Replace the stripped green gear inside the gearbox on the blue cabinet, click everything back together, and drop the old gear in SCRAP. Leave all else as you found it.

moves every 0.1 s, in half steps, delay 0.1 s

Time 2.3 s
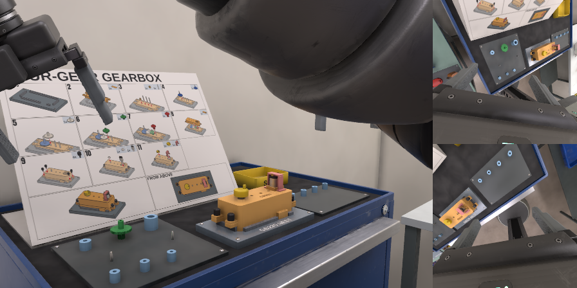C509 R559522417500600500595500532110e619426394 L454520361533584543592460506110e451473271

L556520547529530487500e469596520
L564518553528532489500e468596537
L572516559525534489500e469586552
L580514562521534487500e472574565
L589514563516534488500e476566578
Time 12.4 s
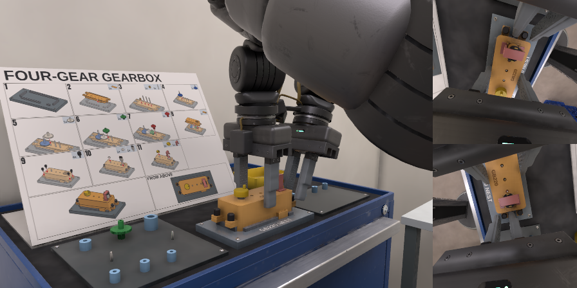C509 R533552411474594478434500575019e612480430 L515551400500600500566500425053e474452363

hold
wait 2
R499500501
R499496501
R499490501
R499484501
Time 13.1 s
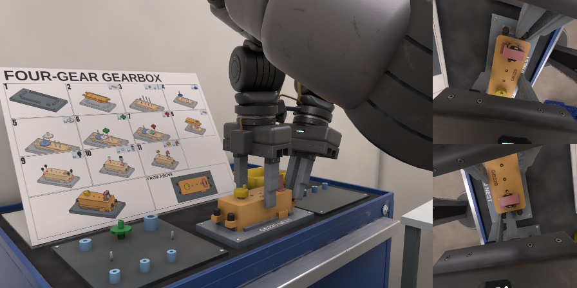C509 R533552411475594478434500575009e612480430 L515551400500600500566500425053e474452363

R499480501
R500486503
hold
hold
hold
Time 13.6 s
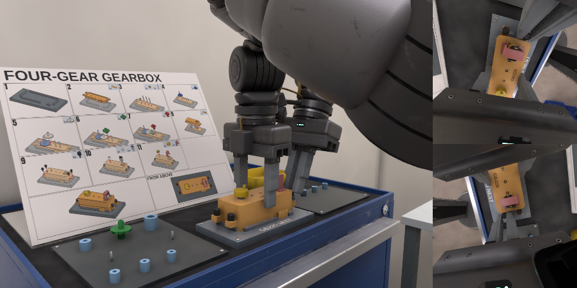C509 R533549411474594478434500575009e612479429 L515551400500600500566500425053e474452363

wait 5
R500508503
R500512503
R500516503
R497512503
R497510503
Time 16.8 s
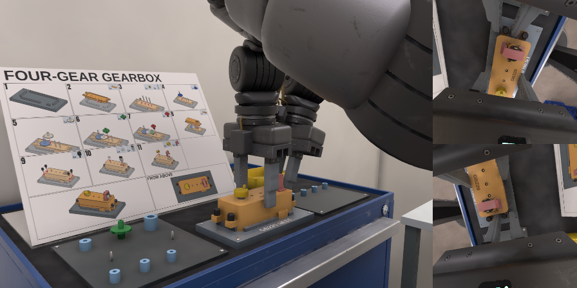C509 R528552417474594478434500575019e607480427 L515551400500600501566500425053e474452363

hold
hold
R499500501
R499496501
R499490501
R499484501
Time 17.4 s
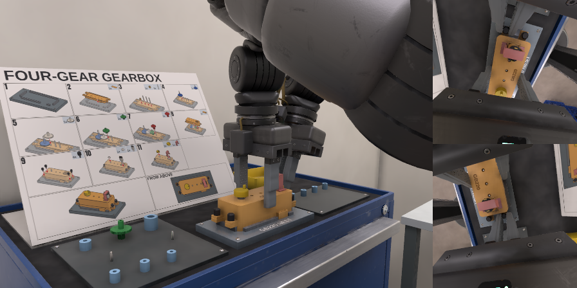C509 R528552417474594478434499575009e607480427 L515551400500600501566500425053e474452363

R499480501e502480496
R499478501
hold
hold
hold
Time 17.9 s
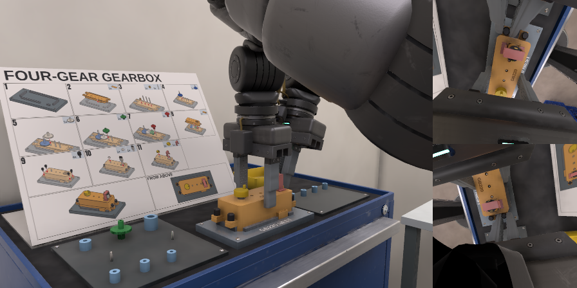C509 R528549416474594478434499575009e607477426 L515551400500600501566500425053e474452363

hold
R498508504
R498514504 L500520500
R500516503 L500512500
R500514503 L500504500
L500502500
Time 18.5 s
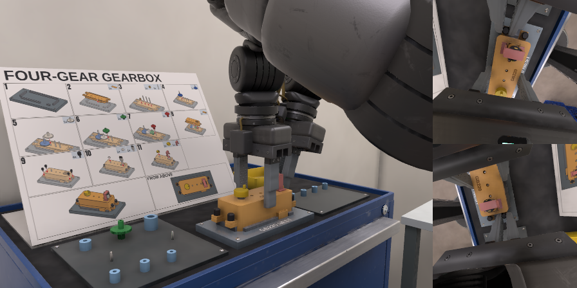C509 R528551417474594478434500575009e607479426 L515551400500600501566500425053e474452363

hold
hold
R499500501500500500510 L499502499499500501515
hold
hold
hold
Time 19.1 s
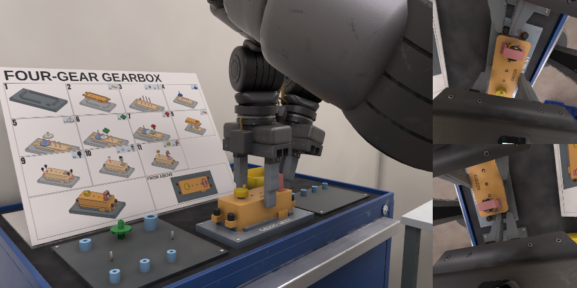C509 R528552417475594477434500575016e607479426 L515551400500600500567500425061e474452363

L500500500
hold
R503498500 L503496500
R504484502 L500482500
R505468503500500500540 L496466496
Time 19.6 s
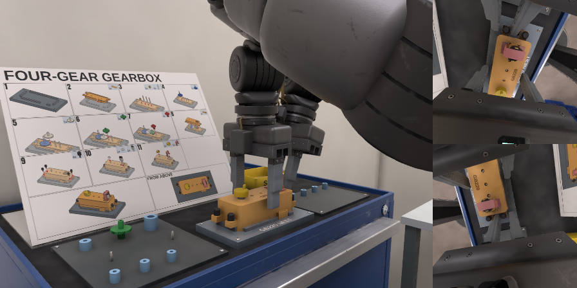C509 R528551417474594477434500575019e607479426 L515550400500600500567500425068e475452363

R509448498500500500540 L485460486
R512440489500500500540 L476466476500500500468
R505442479496500504540 L470482473
R494454473492502510531 L472496474
R474474465485500516500 L482510483e487502485
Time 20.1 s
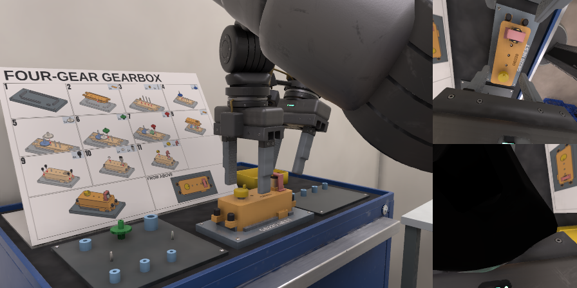C509 R529539414472593476434500575066e611472427 L510544395500600500567500425049e470449355

R461492460482500522500 L493518495e493504498
R456508457479500522500 L500514500
R460520458481500520500
R466546466486500515500
R476566476
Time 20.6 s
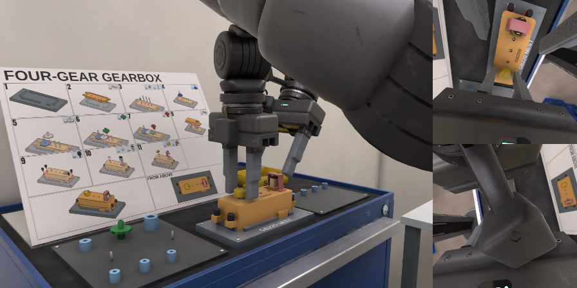C509 R520541405458583463434500575068e612483430 L509546395500600500567500425036e470449355

R484568485498500504500
R490554492
R496530496
hold
hold
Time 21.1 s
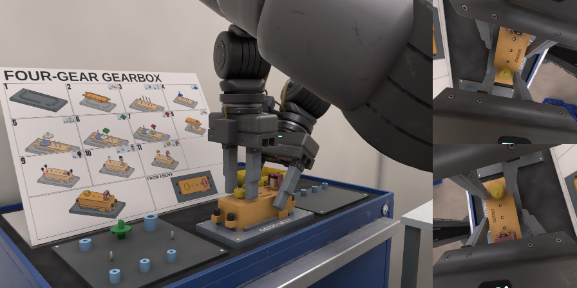C509 R517552403457582462434500575068e610492430 L509546395500600500567500425036e470449355

R501500499500500500476
R501500501
hold
hold
hold
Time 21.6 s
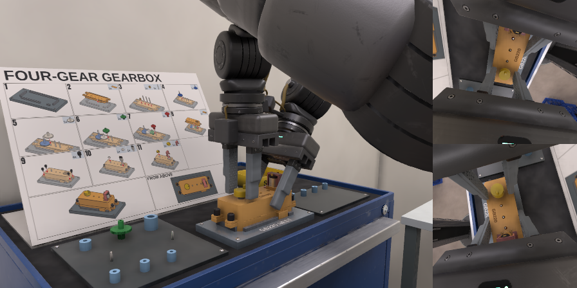C509 R518552403457582462434500575053e610492430 L509546395500600500567500425036e470449355

hold
R500510500
R500520500 L500500500500500500464
hold
L499502501
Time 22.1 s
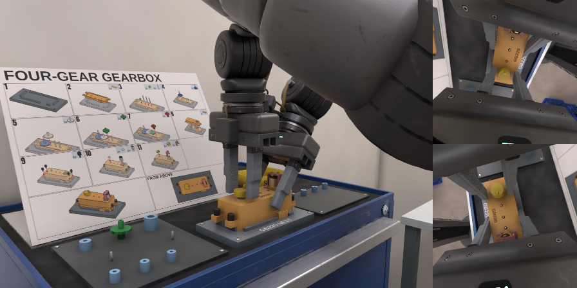C509 R518552403457582462434499575053e610492430 L509546394500600500567500425027e470449355

hold
R499522501
hold
hold
L499498501
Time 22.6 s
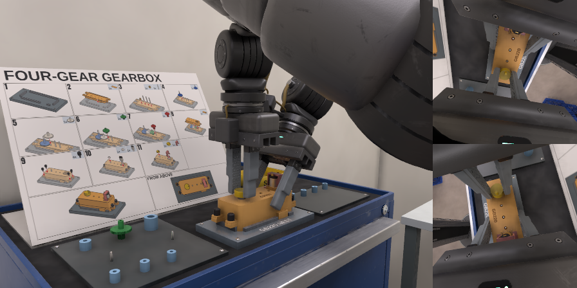C509 R518552402457582462433499575053e610492431 L509546395499600500567501425023e470449355

L499490501
L499484501
L499482501
L499480501
L499494501
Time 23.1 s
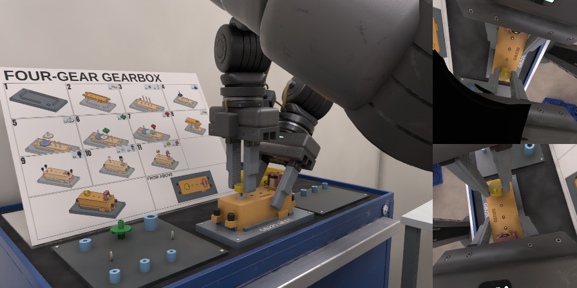C509 R518552403456581462434499575053e610492431 L509543394500600500567500425023e470448354

hold
hold
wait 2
L496504504
hold
hold
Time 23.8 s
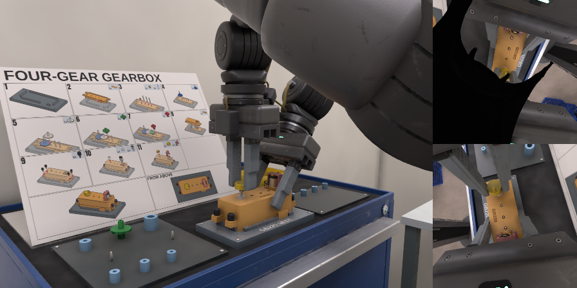C509 R518552403456581462434499575053e610493431 L509543395500600500567500425023e470448354

hold
L482494510
L465486521
L439488536
L423496545e475528493
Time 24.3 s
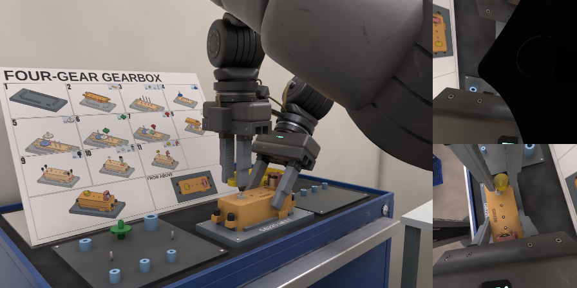C509 R518552403456581462434499575053e610493431 L504541398500600500567500425023e468448352

L421510547
L433524539
L453550529
L472576517
L487586509e478562523
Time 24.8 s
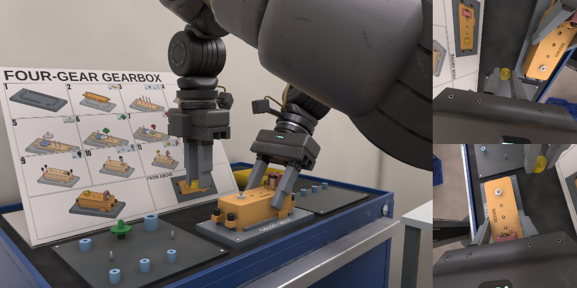C509 R518552403456581462433499575053e610493431 L490549405500600499567500425023e464457354

L493578504e479562519
L497552503
L499532501
L500514503
hold
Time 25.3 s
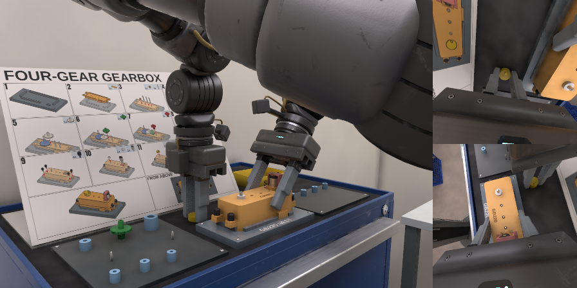C509 R518552403456581462433499575053e610493431 L490560405499600500567500425023e461466357

hold
L497504503501500499513
hold
hold
hold
hold
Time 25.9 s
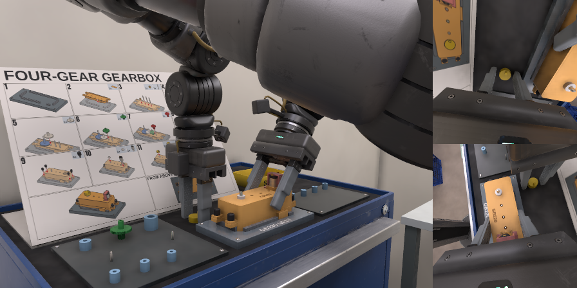C509 R518552403456581462433499575053e610493431 L490560405500600500567500425036e461467357

hold
L497498503
L497482503
L499462501
L496442496
L494434487499500501483
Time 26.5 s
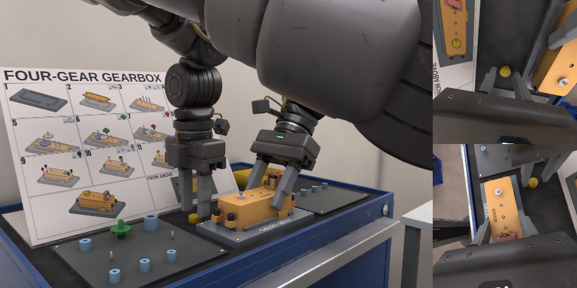C509 R518552403456581462433499575053e610493431 L490554405500600501567501425036e461463355

L503442468
L517458450e492468461
L529480436499500499500e489478461
L533496438
L532518455
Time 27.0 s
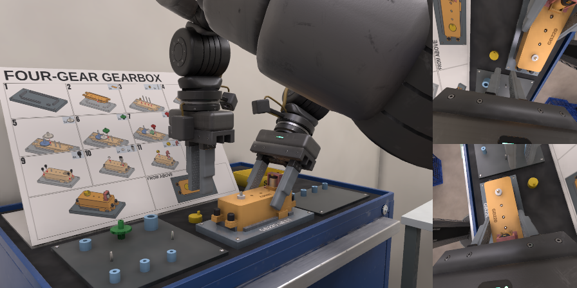C509 R518552403456581462433499575053e610493431 L494545394500600501567501425019e459457346

L527534479
L516538497
L507532505
L500524503
L497518503
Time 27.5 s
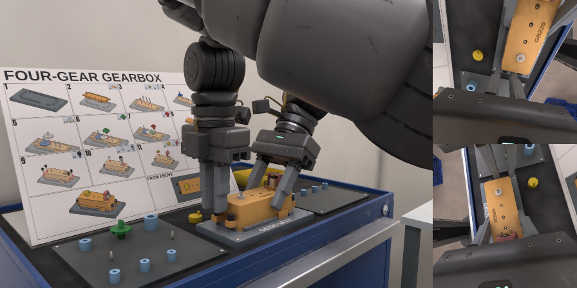C509 R518552403456581462433499575053e610493431 L498552391500600500567500425019e459460349

hold
hold
hold
L497502503500500500481
hold
hold
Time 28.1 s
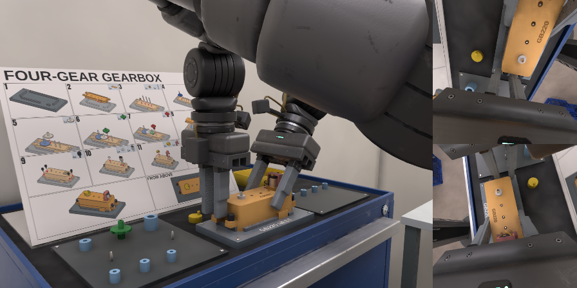C509 R518552403456581462434499575053e610493431 L498553391500600500567500425010e459461349

hold
L497500503
L497496503
L497490503
L497484503
L497480503
L499482501
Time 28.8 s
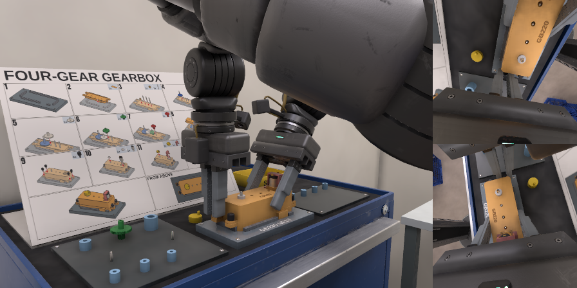C509 R518552403456581462434499575053e610493431 L498551391500600500567500425009e459460349

hold
hold
hold
hold
L497508503
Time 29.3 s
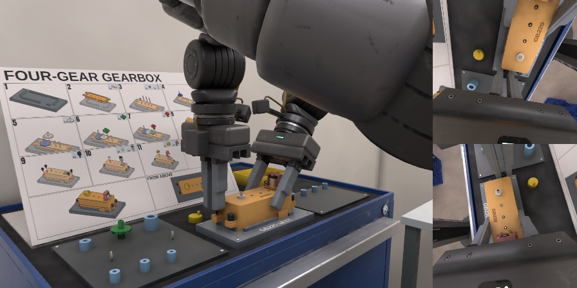C509 R518552403456581462434499575053e610493431 L498550391500600500567500425009e459460348

L498512504
L497514503
L497514503
hold
hold
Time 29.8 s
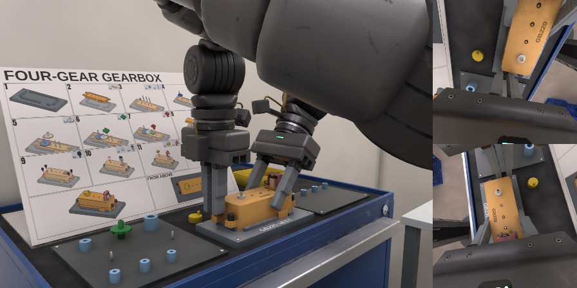C509 R518552403456581462434499575053e610493431 L498552391500600500567500425009e458461349

hold
L499502501500500500510
hold
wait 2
L497500503
L497490503
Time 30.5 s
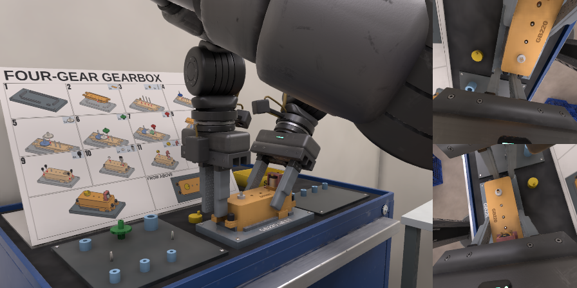C509 R518552403456581462434499575053e610493431 L498552391500600500567500425019e458461349

L499480499
L511480485
L523490471e506482492
L526500469
L520506477
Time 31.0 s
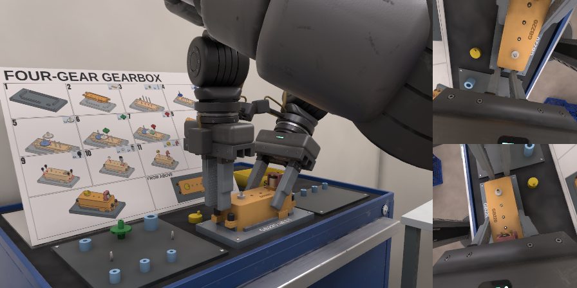C509 R518552403456581462434499575053e610493431 L501549387500600501567501425019e459458347

L510514491
L504520499
L500522503
L500518503
hold
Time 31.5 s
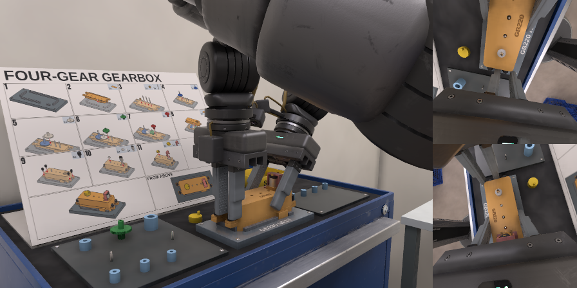C509 R518552403456581462434499575053e610493431 L503552385500600500567501425019e459460349

hold
hold
L497502503499500499481
hold
hold
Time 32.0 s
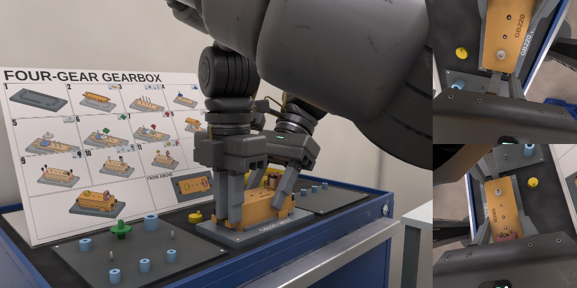C509 R518552403456581462434499575053e610493431 L503553385500600500567500425010e459460349

hold
L497498503
L497494503
L497488503
L497482503
L497480503
L499490501
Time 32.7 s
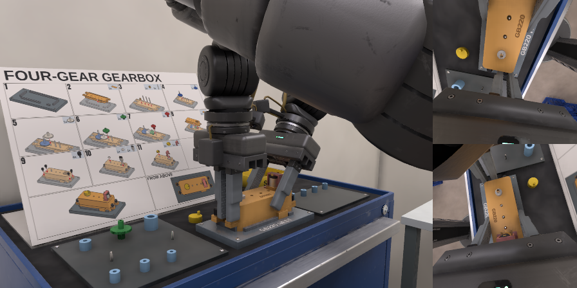C509 R518552403456581462434499575053e610493431 L503550385500600500567500425009e459458348

hold
L497502503
hold
hold
L499508501
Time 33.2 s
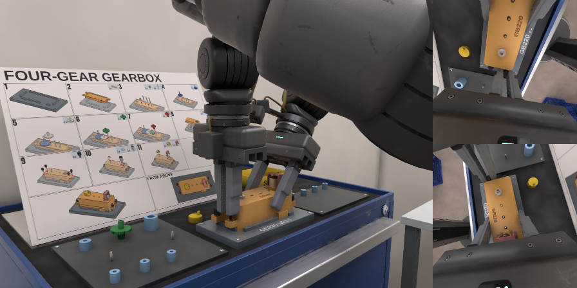C509 R518552403456581462434499575053e610493431 L503550385500600500567500425009e459458348

R499518501 L499512501
R499512501 L499514501
R499506501 L497514503
R499504501
hold
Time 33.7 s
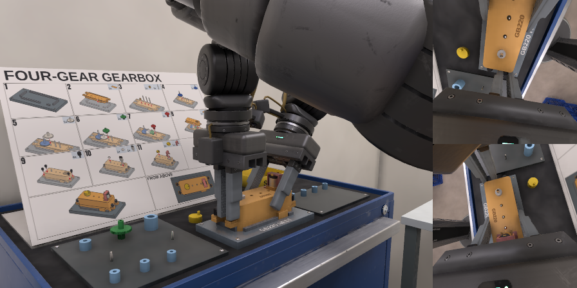C509 R518552403456581462434499575053e610493431 L503552385501600500567499425009e459460349

hold
hold
L499500501501500501510
hold
hold
hold
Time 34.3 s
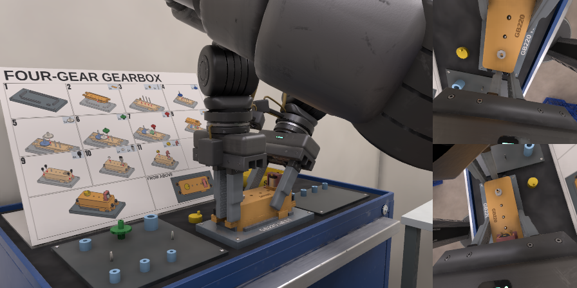C509 R518552403456581462434500575053e610493431 L503552385500600500567500425019e459460349

L499498501
R501502501 L497484500
L496464498
L490440495
R501500499 L485426495e504458456
